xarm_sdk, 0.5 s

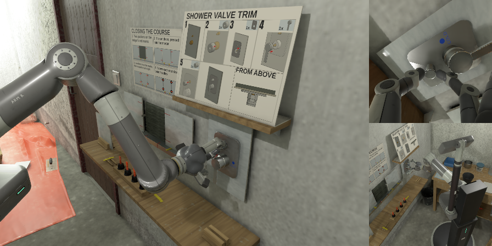R 772 289 332, 75 67 -1, -38 41 -83, 22, tips 0 -24 176, 30 125 157, 0 22 178, -30 124 157. Base. Camera 665 -517 749, -2 93 -37, 100 2 0
arm.set_servo_cartesian([771.6, 289.1, 332.2, -90.5, 34.0, -48.5])
arm.set_gripper_position(123)
arm.move_thumb(0.0, -23.9, 176.0)
arm.move_index(30.3, 124.9, 156.8)
arm.move_middle(0.0, 21.5, 178.1)
arm.move_ring(-30.3, 124.3, 157.1)
base.move(0.0, 0.0, 0.0)

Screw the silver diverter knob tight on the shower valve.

arm.set_servo_cartesian([771.7, 289.3, 332.0, -90.0, 37.6, -48.2])
arm.set_gripper_position(17)
arm.move_thumb(0.0, -0.7, 166.0)
arm.move_index(30.3, 115.5, 165.2)
arm.move_middle(0.0, -13.0, 161.8)
arm.move_ring(-30.3, 115.5, 163.8)
base.move(0.1, 0.0, 0.0)
